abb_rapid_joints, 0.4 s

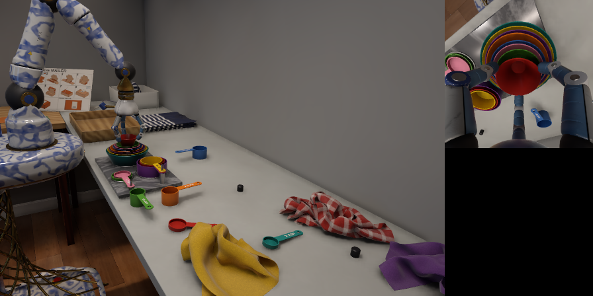R joints -11 13 -21 130 8 39 -46, 384 -43 123, -2 1 -100, 86 51 -1, 70, tips 0 -44 147, 37 21 147, -36 21 146. Torso joints 578. Base. Camera 65 -1258 503, 50 80 -33, 85 -52 4
MoveAbsJ [-10.9,13.0,-20.7,130.4,8.2,38.9,-46.3], vmax, fine, tool0;
g_MoveTo 69.7;
Set_thumb [0.0,-44.3,146.6];
Set_index [36.9,21.0,146.6];
Set_middle [-36.1,21.1,146.5];
Set_torso [577.9];
Set_base [0.0,0.0,0.0];

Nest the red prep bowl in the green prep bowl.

MoveAbsJ [-10.1,15.1,-19.9,131.3,9.7,35.9,-47.8], vmax, fine, tool0;
g_MoveTo 55.0;
Set_thumb [0.0,-39.8,146.3];
Set_index [29.6,16.7,145.2];
Set_middle [-30.1,17.0,145.5];
